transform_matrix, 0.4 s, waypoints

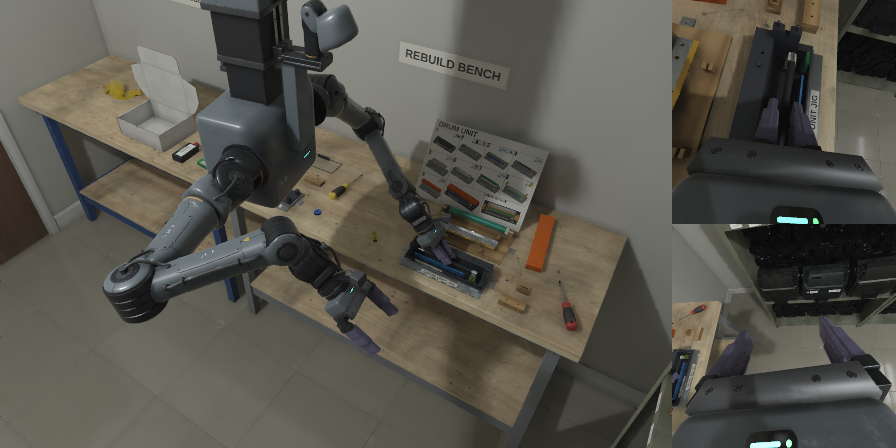R 484 -380 423, 77 0 -64, 0 -100 0, 94. L 497 243 45, 70 -10 -71, -15 -99 0, 20. Base. Camera 690 -1013 1316, -32 67 -67, 91 42 -2
right matrix: 0.641 0.002 0.768 0.484 0.001 -1.000 0.002 -0.380 0.768 -0.001 -0.641 0.423; gripper: 0.094
left matrix: 0.697 -0.152 0.701 0.497 -0.110 -0.988 -0.104 0.243 0.708 -0.004 -0.706 0.045; gripper: 0.020
base: 0.000 0.000 0.000

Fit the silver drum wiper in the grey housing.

right matrix: 0.640 0.002 0.768 0.484 0.001 -1.000 0.001 -0.380 0.768 0.000 -0.640 0.423
left matrix: 0.697 -0.161 0.699 0.497 -0.116 -0.987 -0.111 0.242 0.707 -0.004 -0.707 0.063; gripper: 0.016
